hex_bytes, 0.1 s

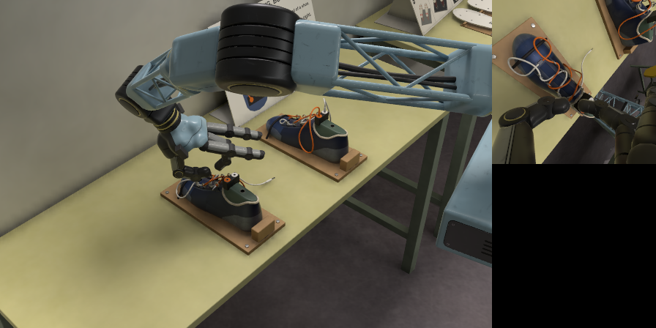R -90 949 1135, 49 86 12, 87 -50 4, 12, tips 0 -19 158, 30 124 157, 0 16 160, -30 122 159. Base. Camera 1087, -1 63 77, 100 2 0

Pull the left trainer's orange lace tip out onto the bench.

7F48007F88AB893630EB8800800800800800800800800800800800800800800800
